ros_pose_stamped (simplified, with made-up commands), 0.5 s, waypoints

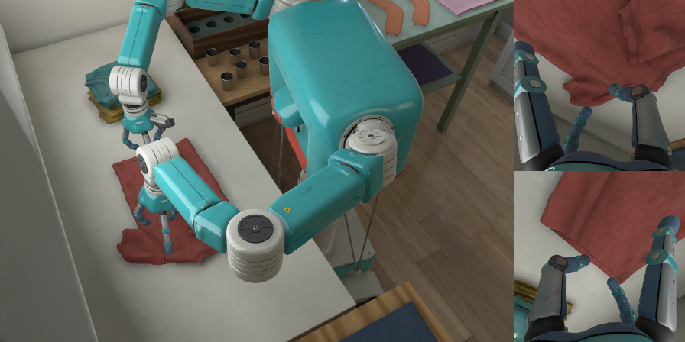R 495 -87 863, 0 -1 -100, 99 17 -1, 39, tips 0 -26 123, 93 0 112, 0 26 123, -96 0 108. L 494 165 872, 15 1 -99, -98 -8 -15, 39, tips 0 26 123, 96 0 109, 0 -26 123, -96 0 108. Base. Camera 434 781 1799, -17 -59 -79, -96 27 1
right_pose: {position: {x: 0.4949, y: -0.0872, z: 0.8631}, orientation: {x: 0.644, y: 0.765, z: -0.004, w: 0.000}}
right_gripper: {position: 0.0389}
right_thumb: {thumb_x: 0.0000, thumb_y: -0.0264, thumb_z: 0.1229}
right_index: {index_x: 0.0926, index_y: 0.0000, index_z: 0.1117}
right_middle: {middle_x: 0.0000, middle_y: 0.0259, middle_z: 0.1226}
right_ring: {ring_x: -0.0962, ring_y: 0.0000, ring_z: 0.1083}
left_pose: {position: {x: 0.4939, y: 0.1654, z: 0.8722}, orientation: {x: -0.734, y: 0.675, z: -0.054, w: 0.054}}
left_gripper: {position: 0.0388}
left_thumb: {thumb_x: 0.0000, thumb_y: 0.0261, thumb_z: 0.1233}
left_index: {index_x: 0.0961, index_y: 0.0000, index_z: 0.1086}
left_middle: {middle_x: 0.0000, middle_y: -0.0261, middle_z: 0.1231}
left_ring: {ring_x: -0.0963, ring_y: 0.0000, ring_z: 0.1082}
base: {forward: 0.0000, left: 0.0000, turn_left: 0.000}

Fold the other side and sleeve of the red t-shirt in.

right_pose: {position: {x: 0.5733, y: -0.0816, z: 0.8406}, orientation: {x: 0.635, y: 0.771, z: -0.034, w: -0.023}}
right_thumb: {thumb_x: 0.0000, thumb_y: -0.0267, thumb_z: 0.1227}
right_index: {index_x: 0.0960, index_y: 0.0000, index_z: 0.1084}
right_middle: {middle_x: 0.0000, middle_y: 0.0264, middle_z: 0.1226}
right_ring: {ring_x: -0.0962, ring_y: 0.0000, ring_z: 0.1087}
left_pose: {position: {x: 0.5760, y: 0.1587, z: 0.8509}, orientation: {x: -0.593, y: 0.804, z: 0.027, w: -0.019}}
left_gripper: {position: 0.0386}
left_thumb: {thumb_x: 0.0000, thumb_y: 0.0267, thumb_z: 0.1236}
left_index: {index_x: 0.0953, index_y: 0.0000, index_z: 0.1088}
left_middle: {middle_x: 0.0000, middle_y: -0.0266, middle_z: 0.1232}
left_ring: {ring_x: -0.0959, ring_y: 0.0000, ring_z: 0.1083}
base: {forward: -0.0002, left: 0.0000, turn_left: 0.000}
